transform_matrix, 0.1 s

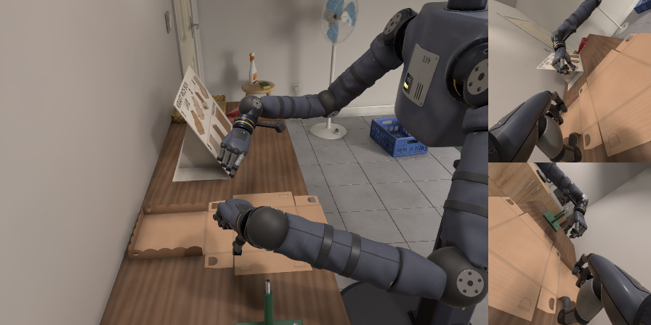R 564 -45 90, 36 30 -88, 5 94 34, 29, tips 16 17 107, 16 78 108, 6 43 74, -10 40 66, -22 39 60. L 555 196 89, 38 -26 -89, -14 93 -33, 29, tips 16 -17 107, 16 -78 108, 6 -43 75, -10 -40 66, -21 -39 60. Base. Camera 497 826 636, 3 -87 -50, -100 -1 -5
right matrix: -0.933 0.046 0.357 0.564 0.161 0.940 0.299 -0.045 -0.321 0.337 -0.885 0.090; gripper: 0.029; thumb: 0.016 0.017 0.107; index: 0.016 0.078 0.108; middle: 0.006 0.043 0.074; ring: -0.010 0.040 0.066; little: -0.022 0.039 0.060
left matrix: -0.913 -0.142 0.383 0.555 -0.254 0.932 -0.260 0.196 -0.320 -0.334 -0.886 0.089; gripper: 0.029; thumb: 0.016 -0.017 0.107; index: 0.016 -0.078 0.108; middle: 0.006 -0.043 0.075; ring: -0.010 -0.040 0.066; little: -0.021 -0.039 0.060
base: 0.000 0.000 0.000

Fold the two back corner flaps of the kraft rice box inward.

right matrix: -0.964 0.002 0.266 0.577 0.064 0.972 0.226 -0.043 -0.258 0.235 -0.937 0.056; thumb: 0.015 0.017 0.107; middle: 0.007 0.043 0.073; ring: -0.010 0.041 0.066; little: -0.021 0.039 0.060
left matrix: -0.953 -0.100 0.287 0.566 -0.161 0.967 -0.196 0.194 -0.258 -0.233 -0.938 0.056; index: 0.016 -0.077 0.107; middle: 0.006 -0.043 0.074
